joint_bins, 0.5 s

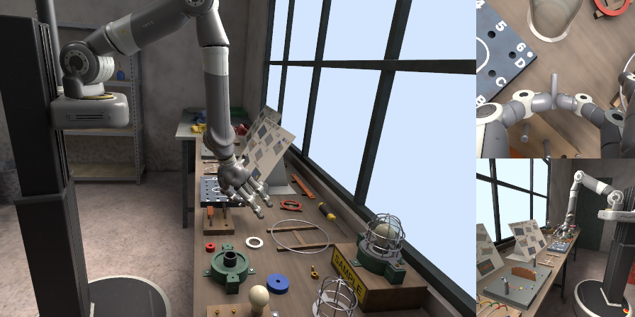R joints 24 55 -4 120 -42 -23 87, 529 -186 51, 37 4 -93, 48 -86 16, 2, tips 0 -16 158, 30 97 175, 0 9 160, -30 98 175. Torso joints 919. Base. Camera 149 -1012 531, 37 87 -32, 93 -37 6

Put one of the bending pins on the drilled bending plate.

96 124 102 152 158 70 78 0 128 131 126 128 127 129 128 123 125 128 126 129 127 128 128 128
